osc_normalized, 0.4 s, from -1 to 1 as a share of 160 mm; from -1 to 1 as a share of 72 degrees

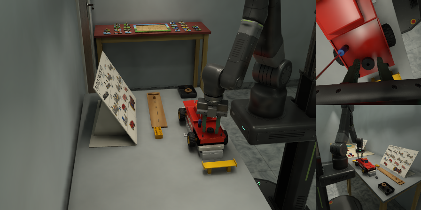R 335 128 104, 0 0 -100, -95 32 0, 36. Base. Camera 673 1165 776, -11 -88 -47, -99 13 0

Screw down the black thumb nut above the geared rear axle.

[0.003, 0.002, -0.006, -0.001, 0.001, 0.583, 0.39, 0.000, 0.000, 0.000]
